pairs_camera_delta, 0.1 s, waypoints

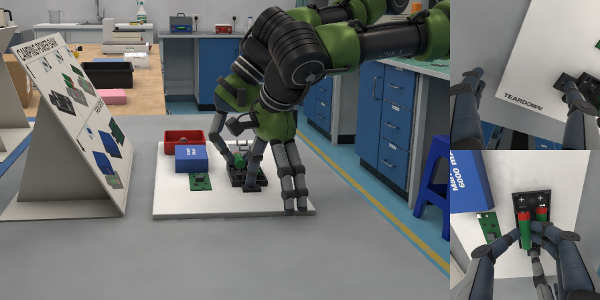R 25 12 1062, 0 97 26, 100 -2 10, 13, tips 0 -14 145, 12 16 146, -12 16 146. L 77 67 939, 0 98 22, -42 -20 88, 126, tips 0 75 145, 12 -74 147, -12 -74 147. Base. Camera 1149, 1 -97 -25

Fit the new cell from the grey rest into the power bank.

R: position x=-1 y=+1 z=+0 rotation rx=+0.0 ry=+0.5 rz=+0.0 grip=-13 thumb thumb_x=+0 thumb_y=+13 thumb_z=-5 index index_x=+0 index_y=-10 index_z=-4 middle middle_x=+0 middle_y=-10 middle_z=-3 | L: position x=+2 y=+10 z=+2 rotation rx=-2.9 ry=+0.2 rz=-1.9 grip=-9 thumb thumb_x=+0 thumb_y=-5 thumb_z=+1 | base forward=+0 left=+0 turn_left=+0.0
